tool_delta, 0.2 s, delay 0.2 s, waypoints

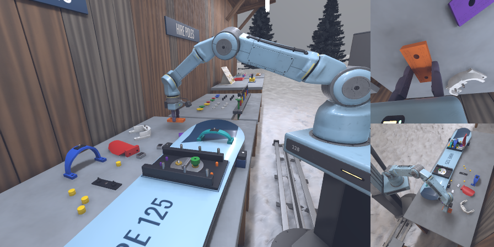R -74 259 922, -1 100 1, -36 0 -93, 38. Base. Camera 325, -2 30 95, 100 7 0

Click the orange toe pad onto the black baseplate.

R556572470500500469490 B500500499
